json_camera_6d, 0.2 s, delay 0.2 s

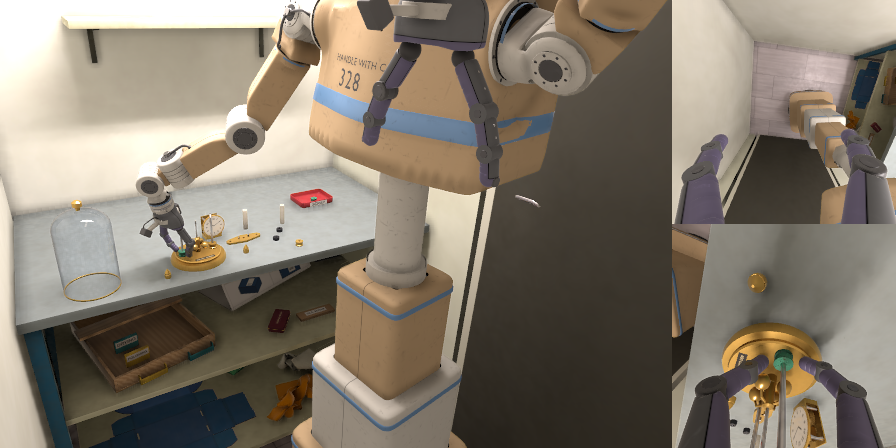R -423 71 1379, 12 76 63, -85 -25 46, 34, tips 0 -26 146, 0 25 147. L 85 -71 483, -3 90 43, -64 -35 68, 126, tips 0 75 146, 0 -74 147. Base. Camera 1507, 4 -90 -43
{"right": {"position": [-0.423, 0.071, 1.379], "rotation": [-0.513, 0.594, -0.619, -0.850, -0.249, 0.464], "gripper": 0.034, "thumb": [0.000, -0.026, 0.146], "index": [0.000, 0.025, 0.147]}, "left": {"position": [0.085, -0.071, 0.483], "rotation": [-0.766, 0.251, -0.592, -0.642, -0.347, 0.683], "gripper": 0.126, "thumb": [0.000, 0.075, 0.146], "index": [0.000, -0.074, 0.147]}, "base": [0.000, 0.000, 0.000]}

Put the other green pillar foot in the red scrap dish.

{"right": {"position": [-0.422, 0.071, 1.378], "rotation": [-0.513, 0.595, -0.619, -0.850, -0.249, 0.465], "gripper": 0.025, "thumb": [0.000, -0.021, 0.146], "index": [0.000, 0.020, 0.147]}, "left": {"position": [0.085, -0.072, 0.483], "rotation": [-0.766, 0.252, -0.592, -0.642, -0.348, 0.683], "gripper": 0.126, "thumb": [0.000, 0.075, 0.146], "index": [0.000, -0.074, 0.147]}, "base": [0.000, 0.000, 0.000]}
